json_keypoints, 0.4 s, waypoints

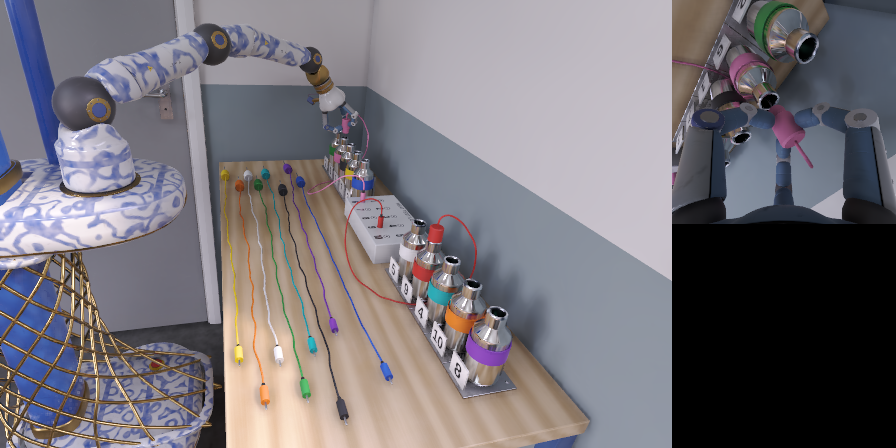R 730 378 179, 54 9 -84, 83 12 55, 25, tips 0 -20 130, 18 11 131, -18 10 131. Base. Camera 320 -973 559, 25 85 -47, 97 -25 6
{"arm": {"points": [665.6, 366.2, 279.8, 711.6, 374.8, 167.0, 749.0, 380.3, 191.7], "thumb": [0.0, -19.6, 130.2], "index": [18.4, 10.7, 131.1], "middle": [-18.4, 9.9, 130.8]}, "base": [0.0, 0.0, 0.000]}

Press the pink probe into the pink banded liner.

{"arm": {"points": [667.2, 366.6, 281.0, 713.0, 375.3, 168.3, 749.0, 380.5, 191.6], "thumb": [0.0, -20.6, 130.2], "index": [18.4, 10.7, 132.1], "middle": [-18.4, 10.0, 131.8]}}
